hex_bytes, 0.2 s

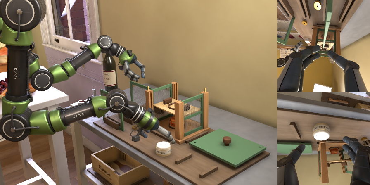R 40 597 1153, 37 79 48, -79 0 61, 101, tips 0 -59 146, 12 58 147, -12 59 147. L -24 478 1544, 47 64 -61, 79 0 61, 18, tips 0 18 145, 12 -17 146, -12 -17 147. Base. Camera 688, -2 34 94, 100 6 0

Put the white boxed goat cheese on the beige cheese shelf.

80A7FB80F7F17EA7F82E1800800800800800800800800800801805803800800800DB3800800800800800800800800800800800800
